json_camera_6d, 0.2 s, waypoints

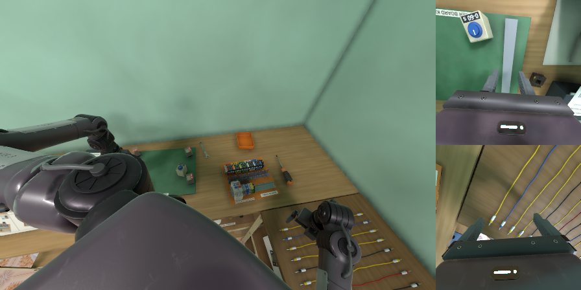R 335 341 572, 0 67 74, 73 51 -46, 110. L -455 119 722, 0 67 74, -100 7 -7, 43. Base. Head 43 48. Camera 713, 0 -67 -75
{"right": {"position": [0.335, 0.341, 0.572], "rotation": [0.682, -0.543, 0.490, 0.731, 0.507, -0.456], "gripper": 0.110}, "left": {"position": [-0.455, 0.119, 0.722], "rotation": [0.096, 0.741, -0.665, -0.995, 0.069, -0.066], "gripper": 0.043}, "base": [0.000, 0.000, 0.000], "head": [0.750, 0.838]}

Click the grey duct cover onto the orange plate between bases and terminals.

{"right": {"position": [0.336, 0.341, 0.572], "rotation": [0.682, -0.544, 0.489, 0.731, 0.507, -0.456], "gripper": 0.110}, "left": {"position": [-0.454, 0.130, 0.735], "rotation": [0.096, 0.741, -0.665, -0.995, 0.069, -0.066], "gripper": 0.043}, "base": [0.000, 0.000, 0.000], "head": [0.750, 0.838]}
